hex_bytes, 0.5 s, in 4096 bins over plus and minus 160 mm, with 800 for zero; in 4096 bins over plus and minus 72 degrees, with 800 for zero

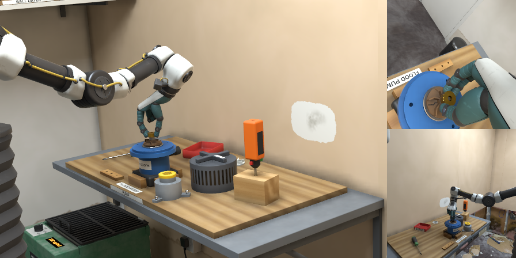R -163 466 1946, 0 100 0, -90 0 44, 17, tips 16 30 125, 24 61 125, 7 63 126, -10 43 56, -22 42 51. Base. Camera 640, -2 23 97, 100 7 0

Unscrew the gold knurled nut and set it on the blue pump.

8067FF8017F78009DBA4880F70182E8098C88187FE8C98128067EC8268017E7819800800800
